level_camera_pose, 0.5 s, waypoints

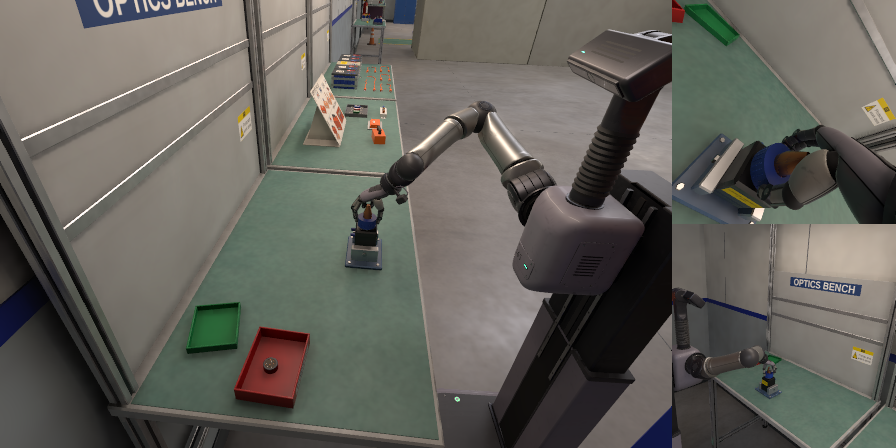R 110 579 888, 1 100 0, -96 1 29, 46, tips 12 12 105, 21 70 105, 5 70 105, -8 34 53. Base. Camera 710, 2 56 83, 100 -3 0
R528645472501600500404501529046t500500500i500500500m500500500r500500500 B500500500

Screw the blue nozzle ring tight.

R527645472500600500488500599032t502513498i499492500m500492499r500500496
